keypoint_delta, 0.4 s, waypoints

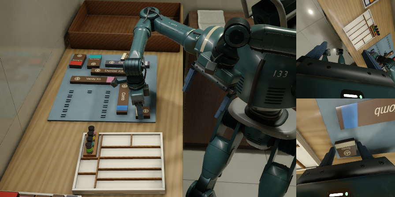R -35 925 1094, 10 99 0, -5 0 100, 68. L 144 607 758, -32 95 -6, -66 -17 73, 110. Base. Camera 956, 0 62 78, 100 0 0

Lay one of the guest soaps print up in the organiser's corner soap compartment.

R500500500499500506501500494 L500500500500500500500500500 B500500500
